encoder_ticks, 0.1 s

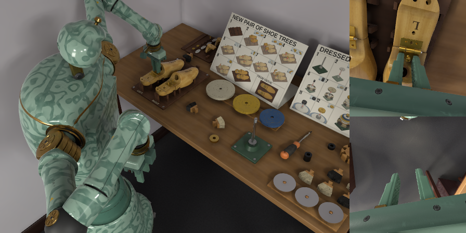R joints 127 64 -88 134 -106 126 -139, 325 -249 1118, 0 0 -100, 21 98 0, 30. L joints 52 124 -73 132 111 -66 81, 219 498 930, 0 0 -100, -79 61 0, 15. Torso joints 302. Base. Camera 554 -853 1982, -14 69 -71, 99 13 -6
3492,2773,1048,3570,842,3481,466,30,2640,3460,1214,3552,3314,1300,2971,15,302,0,0,2048

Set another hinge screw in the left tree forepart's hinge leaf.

3492,2774,1048,3570,843,3481,465,30,2639,3472,1231,3555,3337,1288,2965,23,302,0,0,2048
